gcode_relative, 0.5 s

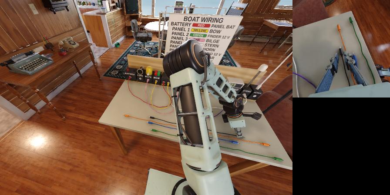R 414 -291 49, 0 -56 -83, -100 1 0, 22. Base. Camera -1 155 638, 68 17 -72, 24 -97 0

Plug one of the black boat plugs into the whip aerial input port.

G91 G1 X-0.6 Y-17.6 Z-24.5 A0.1 B-0.4 C-0.1 S21.9
